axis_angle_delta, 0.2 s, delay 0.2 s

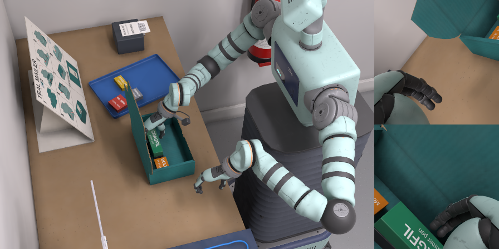R 536 -58 852, 0 0 -100, 100 2 0, 42, tips 12 12 105, 18 66 105, 3 66 105. L 432 239 932, 0 0 -100, -98 18 0, 50, tips 13 -9 104, 18 -70 106, 3 -71 105. Base. Camera 792 1074 2307, -20 -61 -77, -96 29 2

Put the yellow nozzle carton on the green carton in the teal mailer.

right position: -1.6 -3.4 6.1; rotation: 0.02 -0.01 1.00 1.5; gripper: 5.0; thumb: 0.0 -0.4 0.0; index: 0.0 0.5 0.0; middle: 0.0 0.4 0.0
left position: 0.0 0.0 0.0; gripper: 5.0; thumb: 0.0 0.0 0.0; index: 0.0 0.0 0.0; middle: 0.0 0.0 0.0
base: 0.0 0.0 0.0
